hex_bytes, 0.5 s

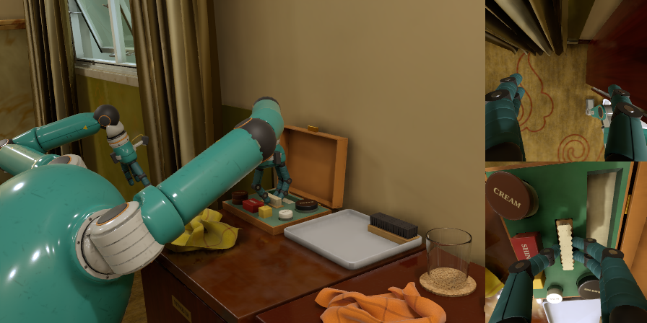R 43 479 1398, 0 100 1, 88 0 48, 14, tips 0 -15 145, 12 15 146, -12 16 146. L -339 479 1594, 29 94 17, 51 0 -86, 126, tips 0 75 145, 12 -74 147, -12 -74 147. Base. Camera 520, -2 26 97, 100 7 0

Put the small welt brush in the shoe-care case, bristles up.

800800800800800800CDF80076E81580088681180087A812800800800800800800000800800800800800800800800800800800800
